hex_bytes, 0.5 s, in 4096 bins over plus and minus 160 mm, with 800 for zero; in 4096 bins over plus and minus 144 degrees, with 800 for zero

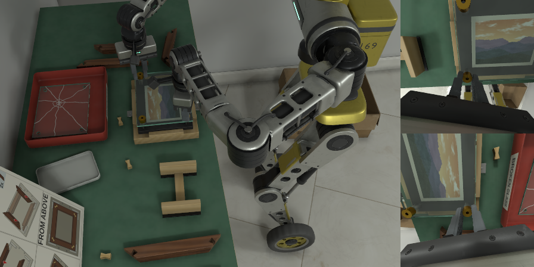R -184 901 918, 0 100 0, -95 0 -32, 20. L -37 901 759, 0 100 0, 15 0 99, 20. Base. Camera 1834, 0 80 61, 100 0 0

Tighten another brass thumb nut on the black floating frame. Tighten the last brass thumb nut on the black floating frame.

8067FE8017FE7FF91CB1F8008008007FF7FF91EB0F800800800
